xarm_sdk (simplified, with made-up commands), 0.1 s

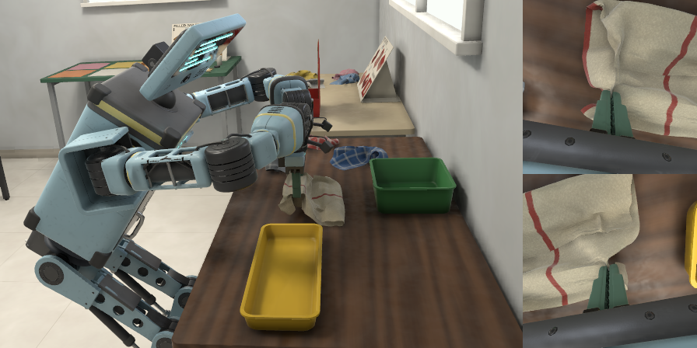R 513 -73 73, 0 1 -100, 0 -100 -1, 2. L 512 99 67, 0 1 -100, 0 -100 -1, 2. Base. Camera 609 -1431 645, -13 93 -35, 99 11 -6
right.set_servo_cartesian([513.3, -73.5, 73.1, -179.7, 0.0, 0.0])
right.set_gripper_position(16)
left.set_servo_cartesian([511.7, 99.5, 67.4, -179.6, -0.1, -0.2])
left.set_gripper_position(15)
base.move(0.0, 0.0, 0.0)

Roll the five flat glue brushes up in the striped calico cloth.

right.set_servo_cartesian([506.3, -72.6, 63.1, -179.8, 0.1, 0.0])
right.set_gripper_position(23)
left.set_servo_cartesian([503.7, 99.4, 56.4, -179.6, -0.1, -0.7])
left.set_gripper_position(23)
base.move(-0.2, 0.0, 0.0)
